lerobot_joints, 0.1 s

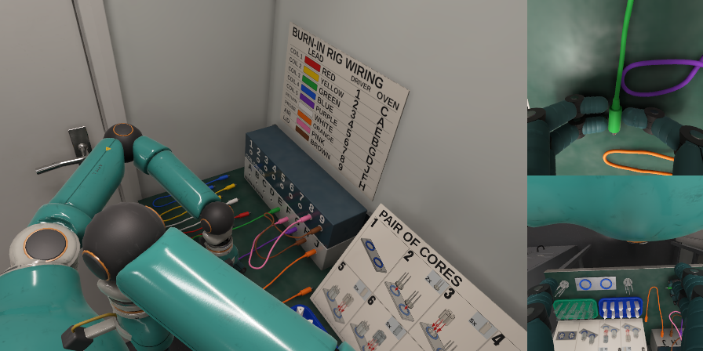R joints 156 56 -54 124 147 -98 26, 197 -64 326, 1 0 -100, 0 100 0, 126, tips 0 -75 146, 12 74 147, -12 74 147. L joints 105 78 -80 128 92 -72 -102, 412 176 -1, -1 -13 -99, 100 9 -2, 13, tips 0 15 129, 12 -15 129, -12 -15 130. Torso joints 365. Base. Camera 169 -317 840, 43 63 -64, 85 -52 6
{"right_j1.pos": 156.0, "right_j2.pos": 56.0, "right_j3.pos": -54.4, "right_j4.pos": 123.5, "right_j5.pos": 146.8, "right_j6.pos": -98.5, "right_j7.pos": 25.7, "right_grip.pos": 100, "right_thumb_x.pos": 0.0, "right_thumb_y.pos": -74.9, "right_thumb_z.pos": 145.6, "right_index_x.pos": 11.5, "right_index_y.pos": 73.6, "right_index_z.pos": 146.7, "right_middle_x.pos": -11.5, "right_middle_y.pos": 73.6, "right_middle_z.pos": 146.7, "left_j1.pos": 104.8, "left_j2.pos": 78.4, "left_j3.pos": -80.0, "left_j4.pos": 127.9, "left_j5.pos": 91.8, "left_j6.pos": -71.6, "left_j7.pos": -101.6, "left_grip.pos": 10, "left_thumb_x.pos": 0.0, "left_thumb_y.pos": 15.2, "left_thumb_z.pos": 128.9, "left_index_x.pos": 11.5, "left_index_y.pos": -14.9, "left_index_z.pos": 129.2, "left_middle_x.pos": -11.5, "left_middle_y.pos": -14.6, "left_middle_z.pos": 130.4, "t1.pos": 364.5, "forward.pos": 0.0, "left.pos": 0.0, "turn_left.pos": 0.0}

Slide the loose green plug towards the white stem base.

{"right_j1.pos": 156.0, "right_j2.pos": 55.9, "right_j3.pos": -54.4, "right_j4.pos": 123.4, "right_j5.pos": 146.8, "right_j6.pos": -98.6, "right_j7.pos": 25.7, "right_grip.pos": 100, "right_thumb_x.pos": 0.0, "right_thumb_y.pos": -74.9, "right_thumb_z.pos": 145.6, "right_index_x.pos": 11.5, "right_index_y.pos": 73.6, "right_index_z.pos": 146.8, "right_middle_x.pos": -11.5, "right_middle_y.pos": 73.6, "right_middle_z.pos": 146.8, "left_j1.pos": 104.6, "left_j2.pos": 78.6, "left_j3.pos": -80.1, "left_j4.pos": 127.9, "left_j5.pos": 91.7, "left_j6.pos": -71.3, "left_j7.pos": -101.8, "left_grip.pos": 5, "left_thumb_x.pos": 0.0, "left_thumb_y.pos": 12.2, "left_thumb_z.pos": 128.9, "left_index_x.pos": 11.5, "left_index_y.pos": -11.0, "left_index_z.pos": 130.2, "left_middle_x.pos": -11.5, "left_middle_y.pos": -9.7, "left_middle_z.pos": 130.4, "t1.pos": 364.3, "forward.pos": 0.0, "left.pos": 0.0, "turn_left.pos": 0.0}
